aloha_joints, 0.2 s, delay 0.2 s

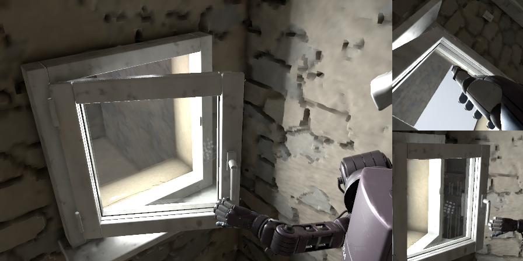R joints -21 28 -16 135 -65 -66 -7, 371 -310 1194, 32 -94 -8, 94 31 12, 0, tips 54 80 67, 20 68 88, 4 71 93, -11 66 89, -26 57 77. Torso joints 928. Camera 318 524 1898, 16 -87 -47, -99 -17 -2
[-0.371, 0.491, -0.274, 2.354, -1.130, -1.155, -0.123, 0.00, 0.054, 0.080, 0.067, 0.020, 0.068, 0.088, 0.004, 0.071, 0.093, -0.011, 0.066, 0.089, -0.026, 0.057, 0.077, 0.928]

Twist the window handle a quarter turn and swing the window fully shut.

[-0.408, 0.473, -0.255, 2.375, -1.164, -1.183, -0.270, 0.00, 0.054, 0.080, 0.067, 0.020, 0.068, 0.088, 0.004, 0.071, 0.093, -0.011, 0.066, 0.089, -0.026, 0.057, 0.077, 0.928]
